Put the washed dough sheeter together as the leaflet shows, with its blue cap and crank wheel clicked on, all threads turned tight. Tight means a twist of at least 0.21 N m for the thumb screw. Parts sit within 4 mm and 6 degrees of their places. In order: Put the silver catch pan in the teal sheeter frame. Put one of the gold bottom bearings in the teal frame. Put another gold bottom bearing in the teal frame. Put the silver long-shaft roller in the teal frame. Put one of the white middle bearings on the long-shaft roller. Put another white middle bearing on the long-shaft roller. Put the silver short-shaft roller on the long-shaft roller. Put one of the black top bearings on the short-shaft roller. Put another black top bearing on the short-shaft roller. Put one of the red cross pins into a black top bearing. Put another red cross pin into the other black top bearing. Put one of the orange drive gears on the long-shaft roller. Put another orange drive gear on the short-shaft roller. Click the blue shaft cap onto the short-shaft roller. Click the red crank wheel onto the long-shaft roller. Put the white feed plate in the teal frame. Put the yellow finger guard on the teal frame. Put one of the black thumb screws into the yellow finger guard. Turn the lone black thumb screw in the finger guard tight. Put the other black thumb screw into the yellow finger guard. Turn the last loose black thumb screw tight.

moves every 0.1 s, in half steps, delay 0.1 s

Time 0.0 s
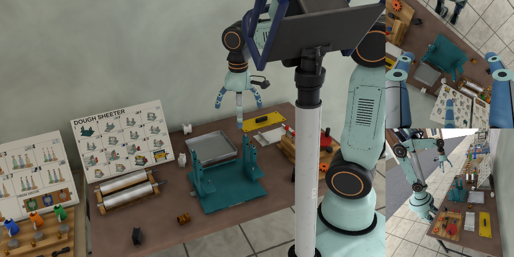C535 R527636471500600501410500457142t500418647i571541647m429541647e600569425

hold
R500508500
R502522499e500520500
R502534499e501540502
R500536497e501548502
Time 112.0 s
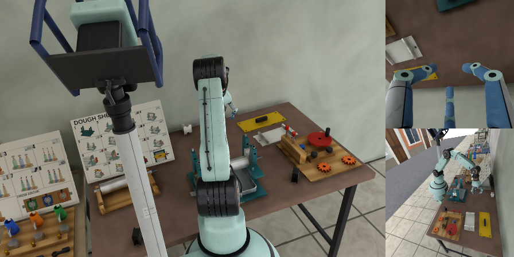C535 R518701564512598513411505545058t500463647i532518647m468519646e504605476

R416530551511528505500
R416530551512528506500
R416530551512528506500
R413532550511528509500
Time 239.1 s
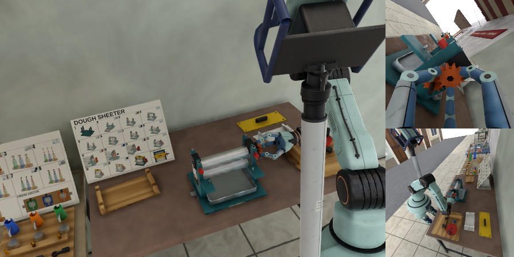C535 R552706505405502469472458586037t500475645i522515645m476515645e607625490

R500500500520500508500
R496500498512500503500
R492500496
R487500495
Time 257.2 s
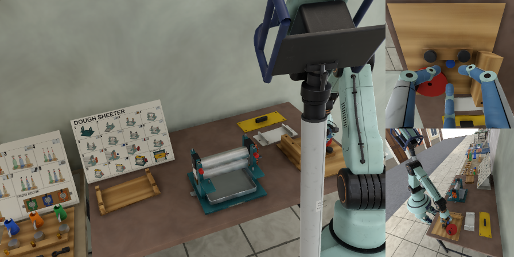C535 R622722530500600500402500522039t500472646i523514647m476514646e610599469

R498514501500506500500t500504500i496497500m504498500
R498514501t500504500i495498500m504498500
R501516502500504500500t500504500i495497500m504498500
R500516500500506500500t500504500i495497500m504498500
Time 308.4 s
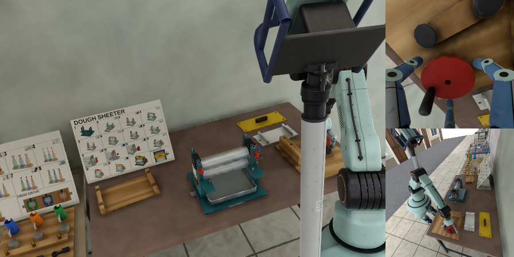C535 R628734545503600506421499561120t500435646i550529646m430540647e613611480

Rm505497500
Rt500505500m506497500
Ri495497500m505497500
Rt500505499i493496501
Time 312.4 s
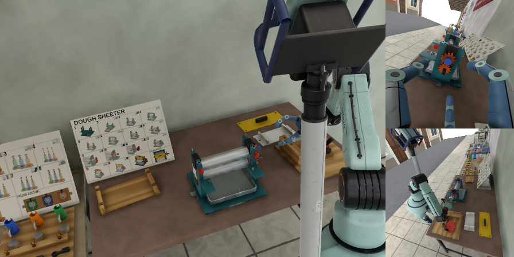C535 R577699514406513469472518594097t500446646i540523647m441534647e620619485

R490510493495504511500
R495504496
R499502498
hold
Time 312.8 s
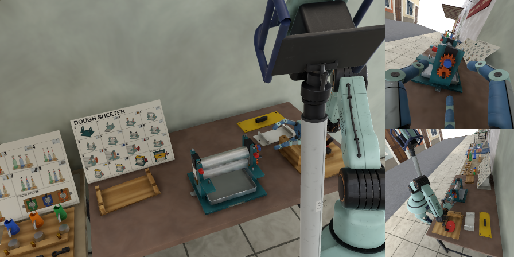C535 R574701512404506471473518594097t500446646i540523647m441534647e619623488

hold
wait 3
R517498513506492488500t500485500i519511500
R533494526513486476500t500483500i521512500m498501500
R541492530516484471500
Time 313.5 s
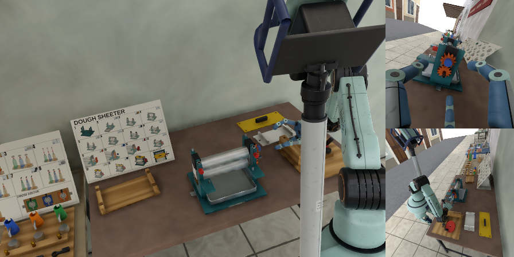C535 R576701513405510469471518594103t500442647i544526648m441534647e620622487

R540492528516484471500
R538494529516484471500
R538494529518484470500
R537496528519484472500
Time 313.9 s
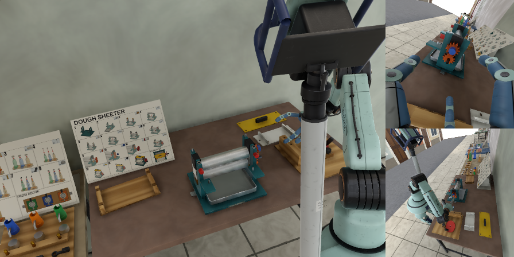C535 R585700519414534461463514592125t500429646i561535647m439535647e620618485

R536496526517484473500
R537496528519484472500
R537496528520486473500
R536496526521486475500
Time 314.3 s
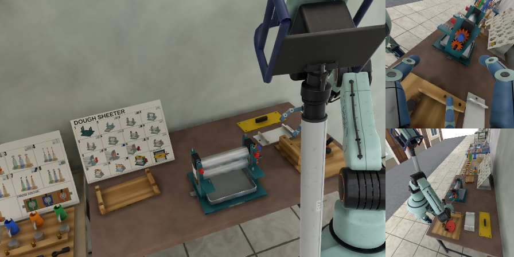C535 R593700525427554458456510589125t500429646i561535647m439535647e619615483

R536498526522486472500
R536498526522486472500
R536498526521486475500
R537500525521486475500
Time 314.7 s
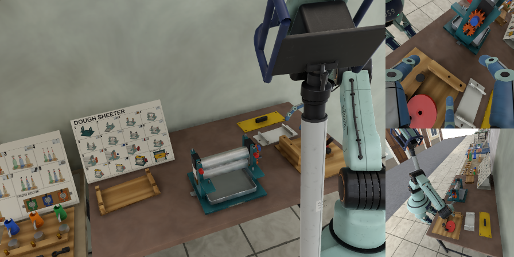C535 R602700531446575462447505585125t500429646i561535647m439535647e617612481

R536502523523486474500
R535502524523486474500
R535502524523486474500
R535504524524486475500
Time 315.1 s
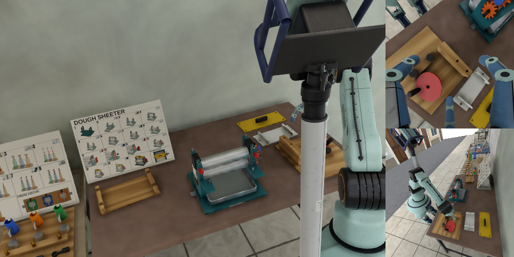C535 R611700537465589471439502579125t500429646i561535647m439535647e615609478

R536506523526486474500
R536510523524486475500
R535512524524486475500
R532522521524486478500
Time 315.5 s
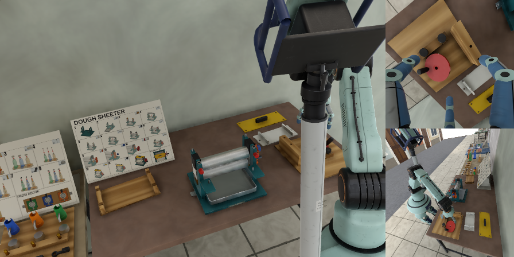C535 R620702543485598485431500573126t500429646i561535647m439535647e613605474

R526528516520488483500
R517522510513494488500
R509514506507496493500
hold
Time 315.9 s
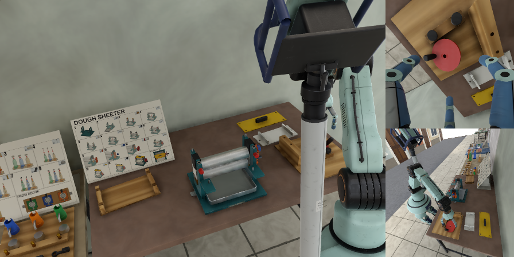C535 R626707547498600499426500567126t500429646i561535647m439535647e612603473

R501502502
hold
hold
hold
R508506497499504506500t500514500i491495500m510494500
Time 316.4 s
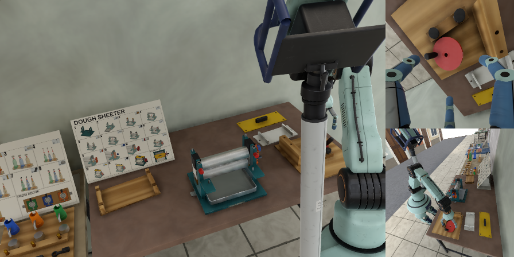C535 R626708548500600500425500566126t500429646i561535647m439535647e612603473

R515512494498506511500
R519514492499506513500i491495500m510494500
R519512492500506514500t500504500i491495500m510494500
R519514492500506514500t500502500i490494500m510494500
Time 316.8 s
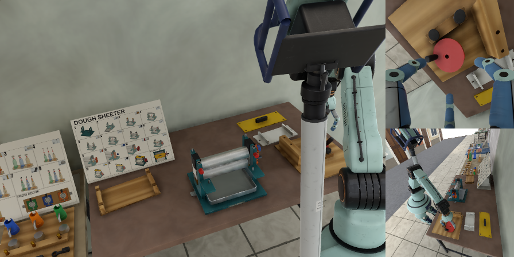C535 R629710546493600499427496568103t500442646i553530647m449530647e615604473

R519514492500506514500t500504500i490494500m510494500
R520514490500506514500t500507500i490494500m510494500
R519514492502506513500t500508500i490494500m510494500
R519514492502508513500t500508500i490494500m511494500
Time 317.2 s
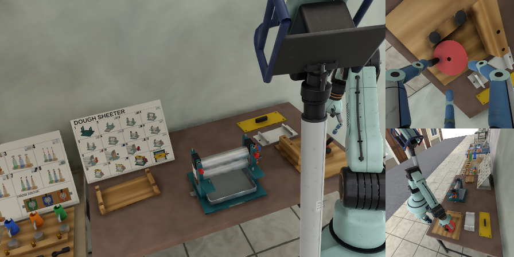C535 R632713545483598500431488572081t500447646i541524647m461522647e620605474

R519514492502508513500t500512500i491495500m505498500
R519514492504508512500t500512500i495497500m505498500
R519514492504508512500t500511500i496498500
R519514492504508512500t500507498i488493496m513492496
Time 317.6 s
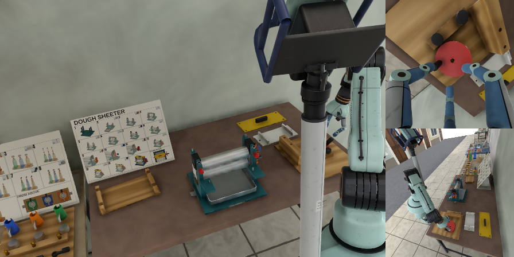C535 R636716543473596504437480575057t500460647i530518647m469518647e624607474

R519514492505508511500t500503500i499499500m501499500
R517514490507510510500
R519512492507510510500t500500501
R519512492505508511500
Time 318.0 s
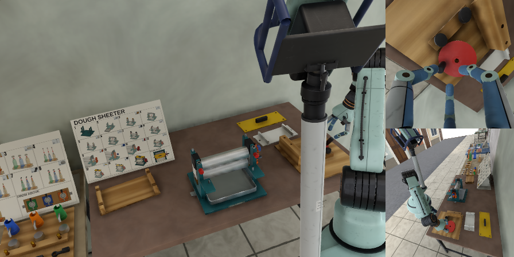C535 R640719541466593509444472578047t500467646i526515646m474515646e629607474

R519514492507508510500i501501500
R516514491507510507500
R513510493505510507500
R509506496503506505500
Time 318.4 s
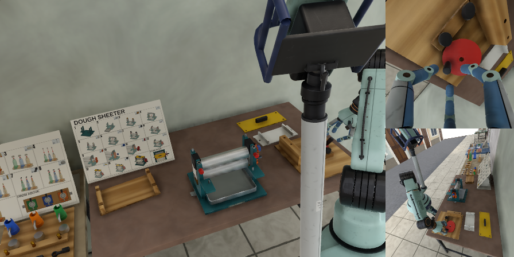C535 R644722539460590517452464580050t500467647i529516647m472516647e633608473

R505504497502502503500
R502502499
hold
hold
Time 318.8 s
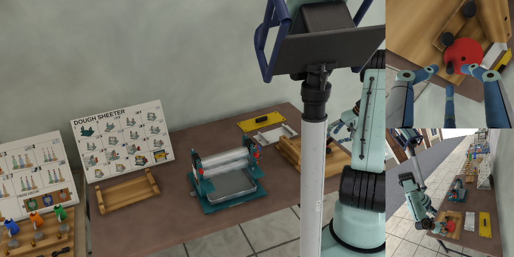C535 R645722539458589519455461580050t500467647i529517647m472516647e635609473

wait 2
R494512502502500499500t500505500i495497500m505497500
R488522504
R486526505502500499500t500505500i495497500m505497500
R488524504503498498500t500501500i498499500m501499500
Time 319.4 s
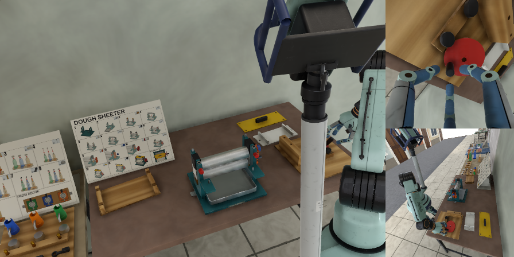C535 R644725539458589520455461580042t500471647i525515647m475514647e634610474

R488522504503498498500t500508497i489494495m511494495
R488522504t500503500i498499500m501499500
R491520504t500507498i491495496m509495496
R492516503t500497502i503501502m497502502
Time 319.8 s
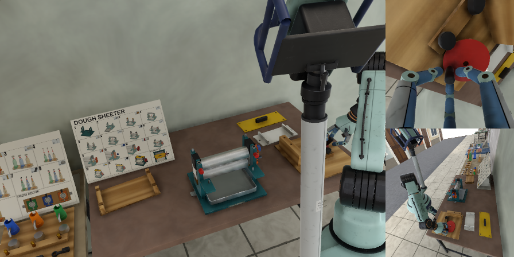C535 R641730540459589521453460579027t500477645i518511645m482510645e634612476

R495510503t500498502i504502502m496502502
Rt500497501
R500500500
hold
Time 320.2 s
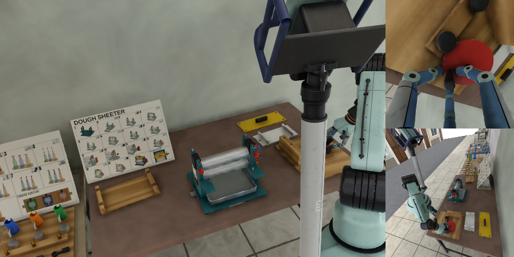C535 R640732541459589521453460579033t500475647i521512647m479512647e634613478

Rt500505500i495497500m505498500
Rt500504500
Rt500504501i495497500m505497500
Rt500505500i495497500m505497500
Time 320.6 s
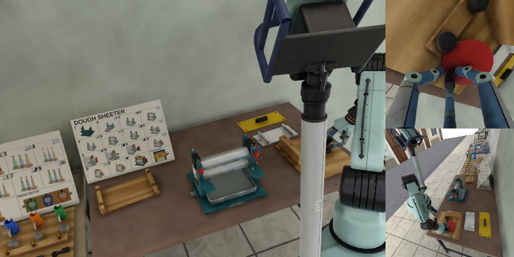C535 R640732541459589521454460579025t500479646i518510647m482511647e634613478

Rt500505500i495497500m505497500
Rt500506500i495497500m505497500
Rt500501500i499500499m505497500
Rt500507497i490494495m509495495
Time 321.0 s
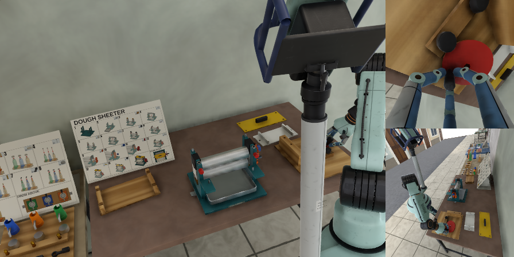C535 R640732541459589521454460579017t500483647i514508648m486508648e633613478

Rt500519489i475485483m524486483
Rt500524486i469482477m529483477
Rt500523486i470483477m527484478
hold
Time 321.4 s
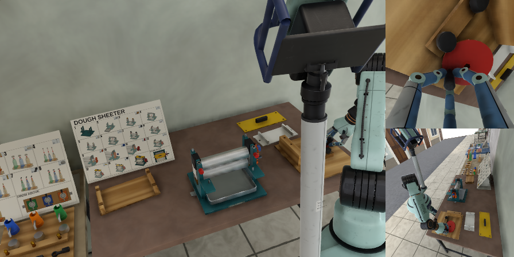C535 R640732541459589521454460579013t500485646i513507647m488507646e633613478

hold
R498488504499498496500i471483478m527484479
R496478508497494490500
R493472510496492488500
R491474511495492486500
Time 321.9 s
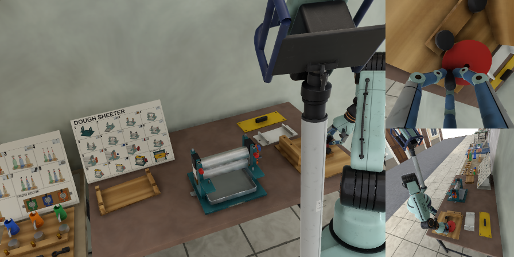C535 R640730542462591519451463578013t500485646i513507647m489507646e632612477

R487478517493488480500t500525485i468481474m530482475
R480484520490484473500t500528482i465480469m533480470
R475488523488482469500t500530479i462478465m535479466
R476488525488482469500
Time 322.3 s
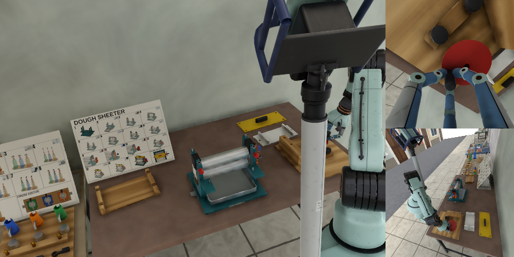C535 R637726545475596511439475575013t500485646i513507647m489507646e625609477

R479490522489484471500
R480494517491486474500
R485496513494490482500
R491496509496494491500
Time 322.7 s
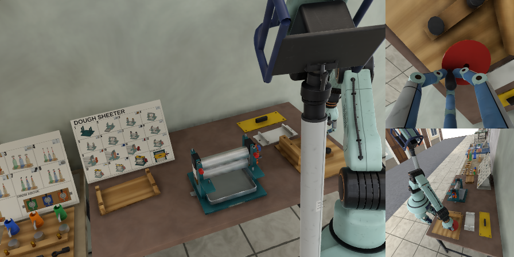C535 R633724549494600502428494569013t500486645i513508647m490508646e617611480

Ri463477464m532476468
Rm530474469
Ri466477466m523470473
Ri467478468m517471477
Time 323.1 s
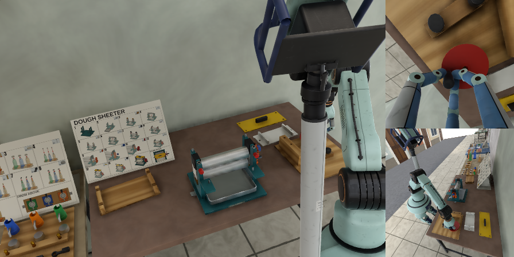C535 R632724550500600500425500566011t500484646i509507645m500512642e616612480

hold
Ri468479469m516470478
hold
Rt501533478m515469478
